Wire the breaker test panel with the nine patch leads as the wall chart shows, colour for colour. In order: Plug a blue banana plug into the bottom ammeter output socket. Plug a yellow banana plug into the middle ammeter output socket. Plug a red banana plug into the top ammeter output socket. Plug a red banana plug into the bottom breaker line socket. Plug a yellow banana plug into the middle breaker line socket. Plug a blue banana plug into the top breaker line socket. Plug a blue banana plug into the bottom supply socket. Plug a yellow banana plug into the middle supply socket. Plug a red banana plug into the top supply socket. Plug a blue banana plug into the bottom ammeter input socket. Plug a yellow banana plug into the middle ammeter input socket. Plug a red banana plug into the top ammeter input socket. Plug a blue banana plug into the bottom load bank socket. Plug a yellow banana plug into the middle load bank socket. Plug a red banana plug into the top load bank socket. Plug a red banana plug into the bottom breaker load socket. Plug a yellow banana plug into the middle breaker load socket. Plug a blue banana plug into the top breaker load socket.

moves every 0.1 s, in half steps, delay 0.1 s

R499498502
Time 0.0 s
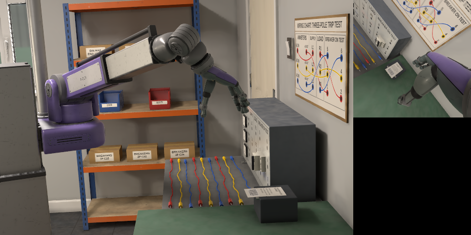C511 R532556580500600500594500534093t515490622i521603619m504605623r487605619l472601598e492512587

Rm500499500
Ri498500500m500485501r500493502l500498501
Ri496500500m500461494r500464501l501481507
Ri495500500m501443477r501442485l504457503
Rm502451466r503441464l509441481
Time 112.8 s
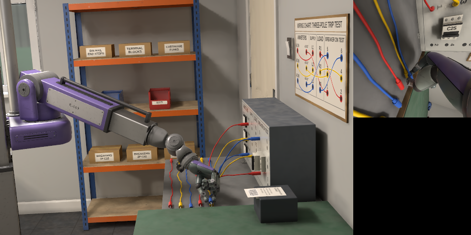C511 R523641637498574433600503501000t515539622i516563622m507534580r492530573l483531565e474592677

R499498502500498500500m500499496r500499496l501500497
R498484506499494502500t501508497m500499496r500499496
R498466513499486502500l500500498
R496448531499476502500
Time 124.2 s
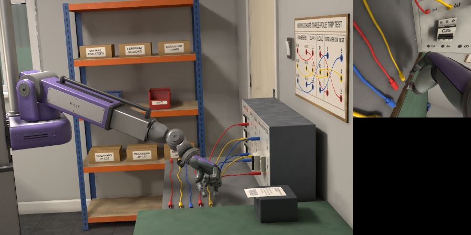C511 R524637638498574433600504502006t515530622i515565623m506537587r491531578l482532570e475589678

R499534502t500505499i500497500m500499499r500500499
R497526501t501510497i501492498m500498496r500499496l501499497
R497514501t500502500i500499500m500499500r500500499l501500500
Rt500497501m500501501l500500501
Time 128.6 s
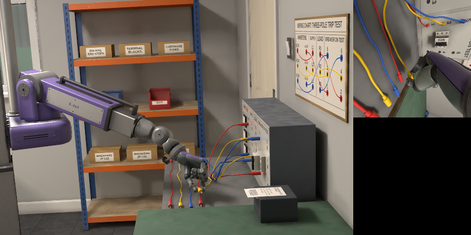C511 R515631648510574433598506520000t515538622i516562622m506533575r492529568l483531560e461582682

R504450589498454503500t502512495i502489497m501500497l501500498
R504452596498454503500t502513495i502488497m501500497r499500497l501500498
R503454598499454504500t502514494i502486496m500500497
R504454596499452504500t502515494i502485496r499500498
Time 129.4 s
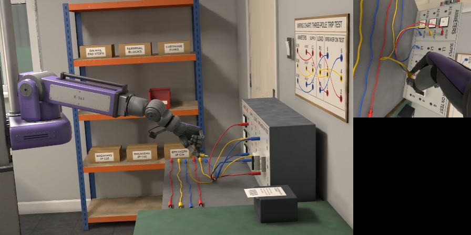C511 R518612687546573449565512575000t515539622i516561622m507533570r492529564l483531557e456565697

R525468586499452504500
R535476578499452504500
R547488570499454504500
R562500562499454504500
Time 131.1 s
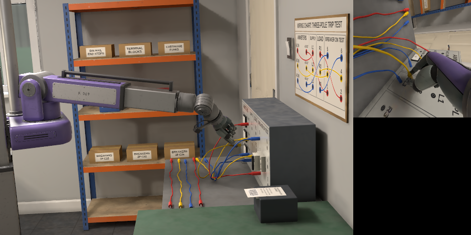C511 R554615716565575487500517599000t516538622i516561622m507533573r492529566l483531559e500566700

R500498500
R512498500499498497500
R523498501
R529500500499498497500
R527498499
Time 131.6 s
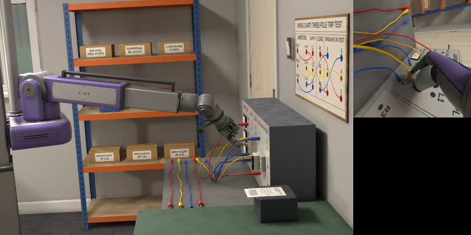C511 R558615717566574488499517598000t516538622i516561622m507533573r492529566l483531559e504567700

R520498499
R514498500501500498500
hold
hold
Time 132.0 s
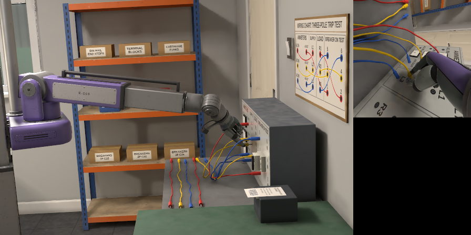C511 R562615717566574488499517599000t516538622i516561622m507533573r492529566l483531559e507567700

hold
hold
hold
R504496498
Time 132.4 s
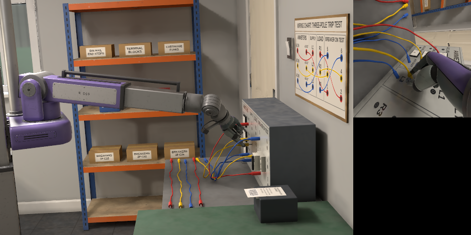C511 R562615717566574488499517599000t516538622i516561622m507533573r492529566l483531559e507567700

R508496496t501513495i501490497
R511498498t501516493i502487496m500500499r500500498l501500500
R513500499t502518492i503483495m500500498r500500497l501500499
R516500498t502520490i504479493m500500497
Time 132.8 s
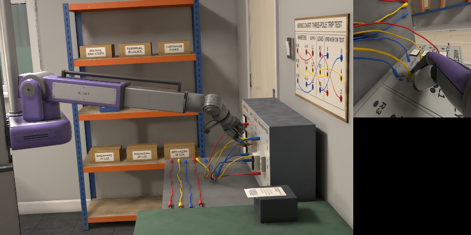C511 R563615716566574488499517599000t516540621i516562622m507533573r492529566l483531558e509567699

R516500498t502523489i504476492
R514500497t502525487i503473490l501500500
R517500497t502527486i504469488
R518500498t501527485i506467487
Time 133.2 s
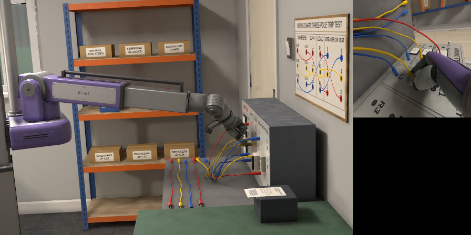C511 R565615716566574488498517599000t518541621i516562622m507533571r492529565l483531557e511567699

R520500499i506469487
Rt500528484r500500498
Rt501528485i505469487
hold
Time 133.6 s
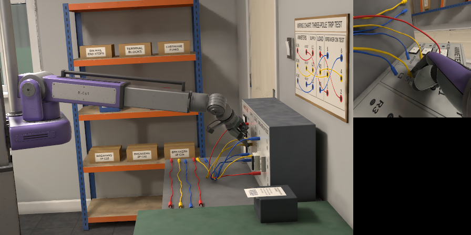C511 R566614716566574488498517599000t519541621i517562622m507533571r492529564l483531557e512567699

hold
R506500499
R498500499
R496500499
R494500498
R494498498t502525487i505471489m500500499l500501500
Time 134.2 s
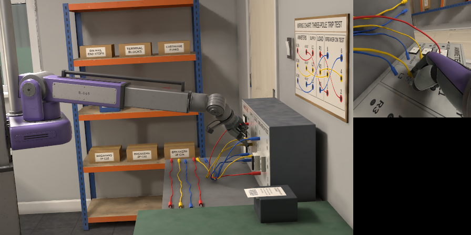C511 R566615716566574488499517599000t517541621i516562622m507533571r492529564l483531557e511567699

Rt501517493i503480494m500499499l500500499
Rt502518492i504478493
R497498501t502521490i504475492l501500500
Rt503524487i505472489
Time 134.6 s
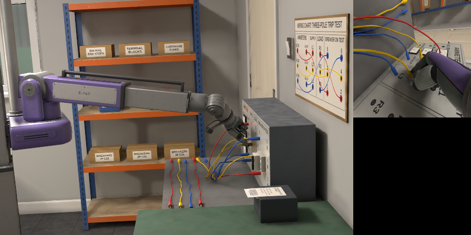C511 R566615716567574488499517599000t517540621i519562622m507532570r492529563l482531556e511567699

Rt503527485i503470488
Rt504529484i503469487l501500501
Rt504522489i504477492
Rt503513494i502486496l501500500
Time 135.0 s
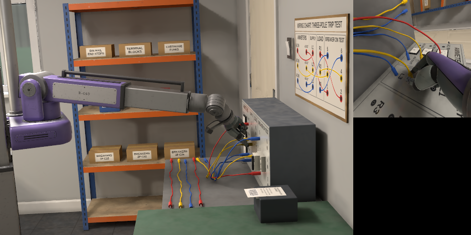C511 R565615716566574488499517599000t516540621i516562622m507532570r492529563l483531556e511567699

Rt501507497i501493498
R498498499t499500500i500499500l499500500
Ri500499500l499500500
Rt500499500i500499500l501500500
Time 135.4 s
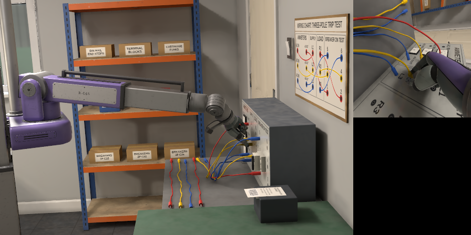C511 R565615716566574488499517599000t516538622i515564622m507532570r492529563l482531556e511567699

Ri500499500l501500500
Rt500499499i500501500
Rt500495499i499504500m500500501r500500501l500500501
Rt499490500i499507501m500500503r500499505l500500506
Rm500502510r499501510l501499508
